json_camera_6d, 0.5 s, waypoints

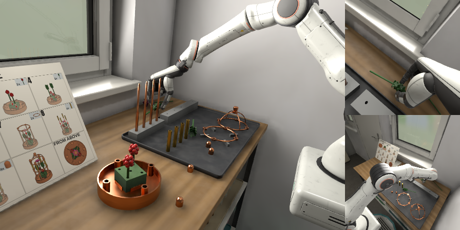R -68 -48 1117, -14 96 25, -93 -22 31, 13, tips 22 41 176, 22 90 178, 9 62 96, -14 57 86, -30 57 77. Base. Camera 412, 11 -93 -36
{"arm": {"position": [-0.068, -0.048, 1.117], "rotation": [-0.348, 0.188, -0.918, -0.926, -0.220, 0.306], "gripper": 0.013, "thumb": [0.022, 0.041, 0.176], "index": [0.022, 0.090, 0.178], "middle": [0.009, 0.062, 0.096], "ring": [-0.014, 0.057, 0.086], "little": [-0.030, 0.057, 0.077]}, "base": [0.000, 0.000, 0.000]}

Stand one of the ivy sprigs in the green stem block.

{"arm": {"position": [-0.071, -0.089, 1.074], "rotation": [-0.330, 0.269, -0.905, -0.936, -0.219, 0.276], "gripper": 0.000, "thumb": [0.023, 0.054, 0.173], "index": [0.024, 0.076, 0.175], "middle": [0.009, 0.063, 0.090], "ring": [-0.015, 0.059, 0.080], "little": [-0.030, 0.058, 0.073]}, "base": [0.000, 0.000, 0.000]}
